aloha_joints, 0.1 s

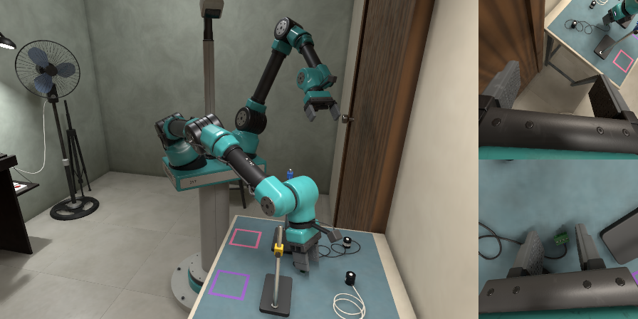R joints -4 74 39 159 -55 -12, 872 -78 34, 26 6 -96, 39 -92 5, 44. L joints 6 2 126 162 -3 -6, 529 244 333, 75 -13 -64, -16 -99 2, 94. Camera 1380 -544 573, -84 42 -35, 45 89 1
[0.105, 0.037, 2.195, 2.827, -0.049, -0.109, 1.00, -0.063, 1.285, 0.673, 2.775, -0.960, -0.209, 0.47]

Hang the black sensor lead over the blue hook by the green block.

[0.105, 0.038, 2.195, 2.826, -0.049, -0.108, 1.00, -0.054, 1.299, 0.677, 2.775, -0.941, -0.221, 0.44]
